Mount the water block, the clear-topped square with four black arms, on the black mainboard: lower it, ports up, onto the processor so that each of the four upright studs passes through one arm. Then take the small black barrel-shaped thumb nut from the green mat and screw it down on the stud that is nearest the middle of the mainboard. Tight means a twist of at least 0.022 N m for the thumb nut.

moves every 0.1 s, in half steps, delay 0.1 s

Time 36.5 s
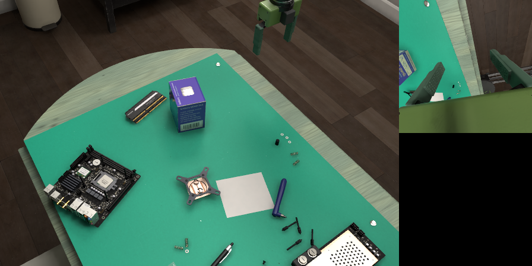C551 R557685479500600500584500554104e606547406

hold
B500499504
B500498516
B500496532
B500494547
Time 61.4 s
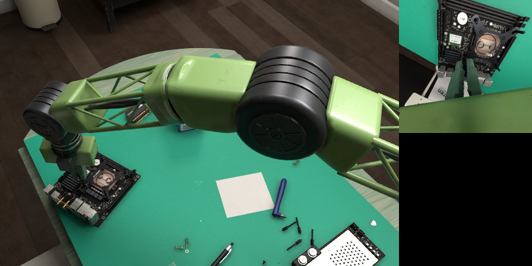C551 R432710379500600500599500485009e532602344

R500500500500584500500
R500502500500584500500
R500502500500584500500
R500500500500584500500
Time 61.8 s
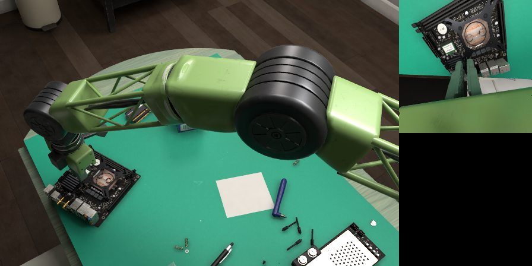C551 R432710379500600500572500430009e532601344

R500500500500584500500
R500500500500584500500
R500500500500584500500
R500500500500562500500
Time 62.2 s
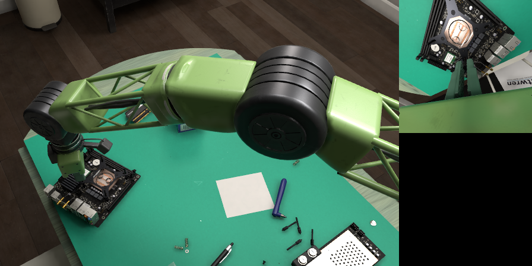C551 R432710379500600500518500402009e532601344

R500500500500528500500
hold
hold
R500500500500500500509
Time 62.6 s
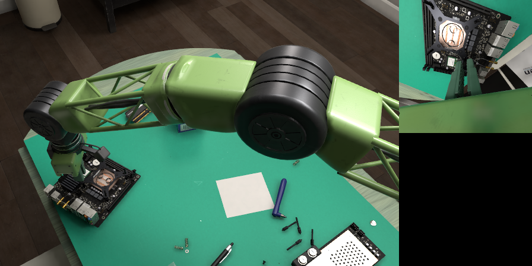C551 R432710379500600500498500400009e532601344

hold
hold
hold
R500500500500496500500
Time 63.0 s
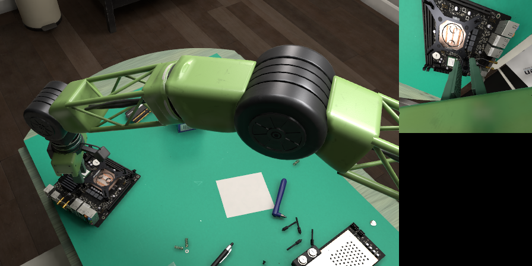C551 R432710379500600500498500400018e532601344

R500500500500482500500
R500500500500466500500
R500500500500444500500
R500500500500426500500
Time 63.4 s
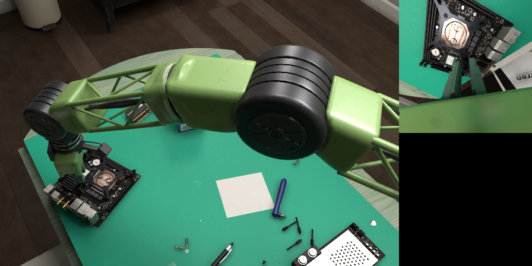C551 R432710379500600500515500401018e532601344

R500500500500418500500
R500500500500416500500
R500500500500416500500
R500500500500416500500
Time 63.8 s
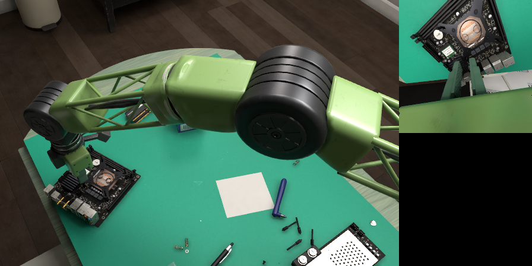C551 R432710379500600500569500427018e532601344

R500500500500416500500
R500500500500416500500
R500500500500416500500
R500500500500418500500
